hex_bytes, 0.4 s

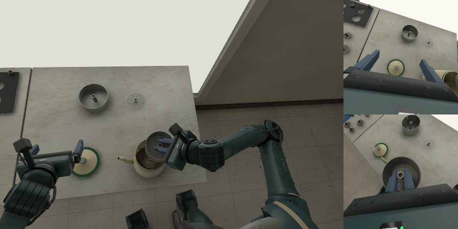R 53 659 154, -57 77 28, 43 0 90, 16. L -243 628 133, -11 74 66, 99 0 16, 110. Base. Camera 899, 13 92 37, 99 -14 0

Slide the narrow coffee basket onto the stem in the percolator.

7EE71C8FA805810808FF9800800800800800800000800800800
